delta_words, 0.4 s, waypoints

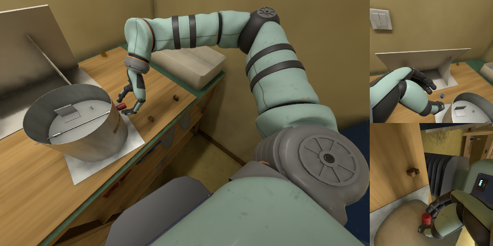R -159 324 249, -73 63 -28, 58 34 -74, 27, tips 13 19 105, 18 58 106, 3 59 106. L -388 151 105, 57 66 48, 76 -20 -62, 27, tips 12 -20 105, 17 -59 105, 3 -59 105. Base. Head -32 49. Camera 435, 9 85 52, 99 -11 0

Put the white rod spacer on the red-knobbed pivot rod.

R right 15 up 10 away 6 tipaway 0 open 3t500498500i500503500m500503500 L right 1 tipaway 0 close 1t500500500i500499499m500500500 B500500500 E500500
